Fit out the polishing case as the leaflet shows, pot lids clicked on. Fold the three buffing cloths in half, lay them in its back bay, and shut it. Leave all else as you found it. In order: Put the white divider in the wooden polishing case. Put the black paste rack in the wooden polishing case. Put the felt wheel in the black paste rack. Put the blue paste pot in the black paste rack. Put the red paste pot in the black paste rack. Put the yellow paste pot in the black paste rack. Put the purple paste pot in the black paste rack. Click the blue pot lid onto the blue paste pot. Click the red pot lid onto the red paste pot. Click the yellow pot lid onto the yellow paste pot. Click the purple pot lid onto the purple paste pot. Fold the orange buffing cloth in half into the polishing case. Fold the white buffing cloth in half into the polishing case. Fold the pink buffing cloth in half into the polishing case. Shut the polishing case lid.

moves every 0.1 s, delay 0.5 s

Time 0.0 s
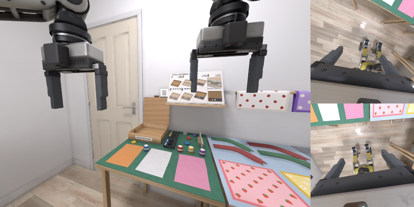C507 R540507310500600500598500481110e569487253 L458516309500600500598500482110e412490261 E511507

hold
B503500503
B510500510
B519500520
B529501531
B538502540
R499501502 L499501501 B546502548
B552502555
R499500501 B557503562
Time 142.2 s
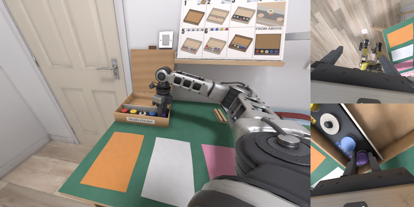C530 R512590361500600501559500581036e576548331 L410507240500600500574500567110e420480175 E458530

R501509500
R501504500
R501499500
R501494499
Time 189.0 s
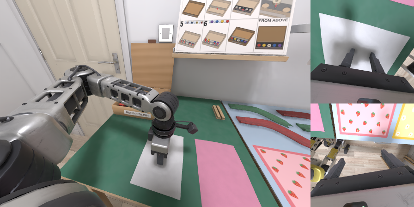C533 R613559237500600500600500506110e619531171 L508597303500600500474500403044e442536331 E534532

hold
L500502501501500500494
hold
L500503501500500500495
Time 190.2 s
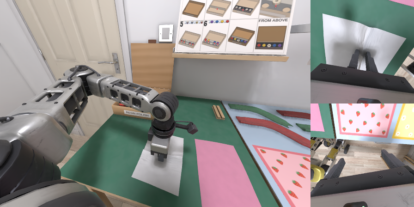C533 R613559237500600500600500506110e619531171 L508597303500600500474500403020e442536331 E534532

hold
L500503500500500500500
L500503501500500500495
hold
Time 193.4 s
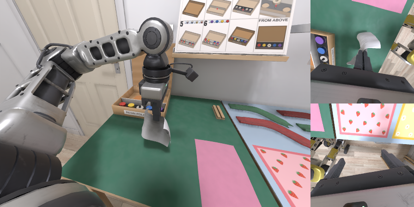C533 R613559237500600500600500506110e619531171 L503559313501600502475502403002e434523327 E534532

hold
hold
hold
hold
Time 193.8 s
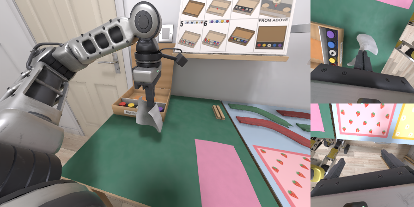C533 R613559237500600500600500506110e619531171 L498553322501600504475504403002e430523325 E534532

hold
hold
hold
hold
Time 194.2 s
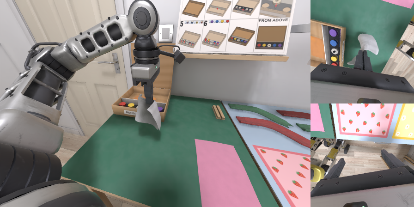C533 R613559237500600500600500506110e619531171 L497552323501600505476505403002e429523325 E534532

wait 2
L501500509502500499500
L502499519504500499500
L502499529505500499500
L502499535506500498500e499499499
L502499538507500498500
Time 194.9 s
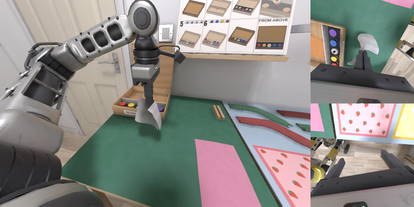C533 R613559237500600500600500506110e619531171 L497552323501600505476505403002e430523325 E534532

L503498538507500498500
L503498538507500498500
L503498538507500498500
L503498538507500499500
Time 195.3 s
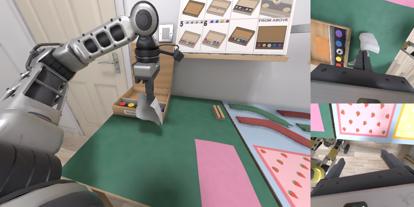C533 R613559237500600500600500506110e619531171 L498552331502600509476509403002e430523325 E534532

L503499538507500499500
L503500538508500498500
L504501537508500498500
L504502535507500498500e506499502
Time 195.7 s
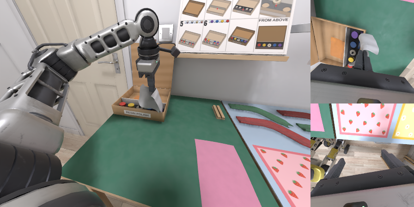C533 R613559237500600500600500506110e619531171 L499551348505598519476519405002e430524325 E534532

L504504532507500498500
L504505530507500498500
L504507530506500498500
L505507529506500498500
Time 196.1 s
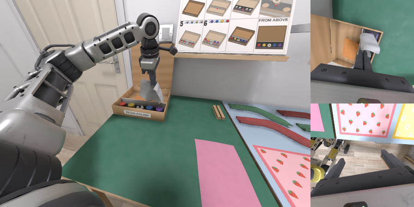C533 R613559237500600500600500506110e619531171 L500551365507596529477530407002e433524327 E534532

L505508528507500498500
L505508528507500498500
L504508528506500499500
L503506522505500499500
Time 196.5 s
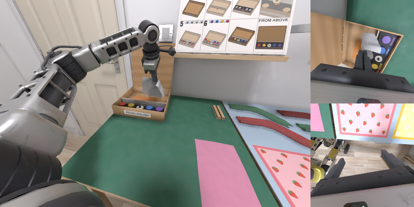C533 R613559237500600500600500506110e619531171 L502552380510592538478539411002e436525328 E534532

L502504514504500499500
L501502507
hold
hold
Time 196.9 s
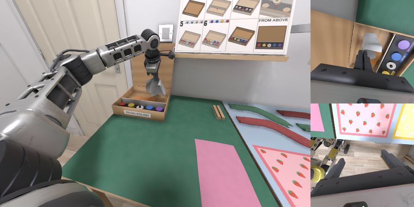C533 R613559237500600500600500506110e619531171 L504556393512588547479548415002e439527329 E534532

hold
hold
hold
hold
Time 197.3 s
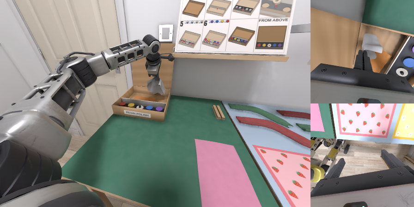C533 R613559237500600500600500506110e619531171 L505558400513585551480553418002e441529330 E534532

hold
hold
hold
hold
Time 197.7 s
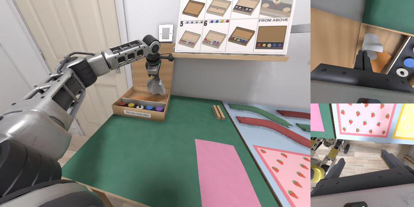C533 R613559237500600500600500506110e619531171 L505558400513585551480553418002e441529330 E534532

hold
hold
hold
hold
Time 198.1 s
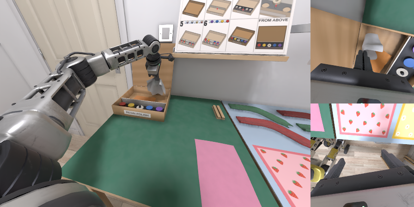C533 R613559237500600500600500506110e619531171 L505558400513585551480553418002e441529330 E534532

hold
hold
hold
hold
